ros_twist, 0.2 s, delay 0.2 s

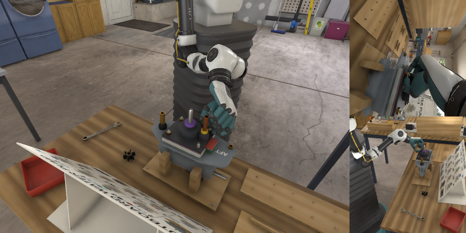R 470 -344 197, 12 -70 -70, 99 17 -1, 8, tips 17 30 106, 18 64 108, 7 43 74, -10 40 66, -21 39 60. Base. Camera 797 -609 562, -71 35 -61, 44 90 1

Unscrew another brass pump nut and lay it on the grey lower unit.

twist: {linear: {x: -0.004, y: 0.001, z: 0.000}, angular: {x: 0.00, y: -0.02, z: -0.90}}
gripper: {position: 0.001}
thumb: {thumb_x: 0.000, thumb_y: 0.026, thumb_z: -0.001}
index: {index_x: 0.000, index_y: -0.025, index_z: 0.000}
middle: {middle_x: 0.000, middle_y: 0.000, middle_z: 0.000}
ring: {ring_x: 0.000, ring_y: 0.000, ring_z: 0.000}
little: {little_x: 0.000, little_y: 0.000, little_z: 0.000}
cmd_vel: {linear: {x: 0.000, y: 0.000}, angular: {z: 0.00}}
